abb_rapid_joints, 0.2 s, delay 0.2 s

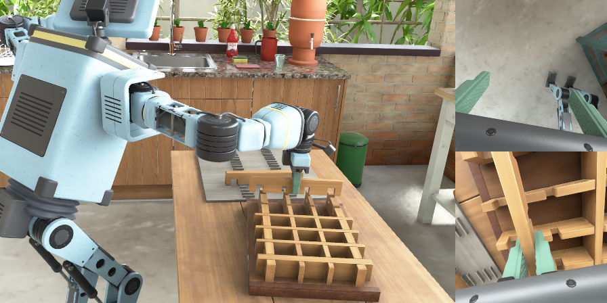R joints 117 105 -92 101 -90 88 47, 312 -630 112, 0 0 -100, -77 -64 0, 12. L joints 8 108 27 112 109 -90 30, 409 437 240, 0 0 -100, 0 -100 0, 110. Torso joints 403. Base. Camera -777 -1239 706, 73 58 -37, 64 -77 5
T_ROB_R: MoveAbsJ [117.0,104.9,-92.5,101.2,-90.2,87.6,46.6], vmax, fine, tool0;
T_ROB_R: g_MoveTo 11.6;
T_ROB_L: MoveAbsJ [8.2,108.3,27.4,112.2,108.9,-90.3,29.5], vmax, fine, tool0;
T_ROB_L: g_MoveTo 110.0;
Set_torso [402.7];
Set_base [0.0,0.0,0.0];

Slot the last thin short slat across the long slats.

T_ROB_R: MoveAbsJ [115.3,106.9,-93.2,96.1,-89.8,85.1,40.3], vmax, fine, tool0;
T_ROB_R: g_MoveTo 0.0;
T_ROB_L: MoveAbsJ [8.3,108.3,27.3,112.2,108.9,-90.4,29.5], vmax, fine, tool0;
